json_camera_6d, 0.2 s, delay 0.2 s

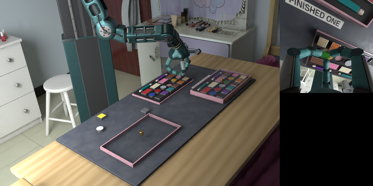R 195 -90 1549, 11 87 48, -73 39 -55, 24, tips 0 -21 136, 16 9 136, -18 10 136. Base. Camera 730, -10 -88 -47
{"arm": {"position": [0.195, -0.090, 1.549], "rotation": [0.670, 0.290, -0.683, -0.735, 0.391, -0.554], "gripper": 0.024, "thumb": [0.000, -0.021, 0.136], "index": [0.016, 0.009, 0.136], "middle": [-0.018, 0.010, 0.136]}, "base": [0.000, 0.000, 0.000]}

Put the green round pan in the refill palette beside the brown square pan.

{"arm": {"position": [0.143, -0.058, 1.530], "rotation": [0.671, 0.298, -0.679, -0.735, 0.388, -0.556], "gripper": 0.009, "thumb": [0.000, -0.016, 0.133], "index": [0.009, 0.005, 0.132], "middle": [-0.011, 0.007, 0.132]}, "base": [0.000, 0.000, 0.000]}
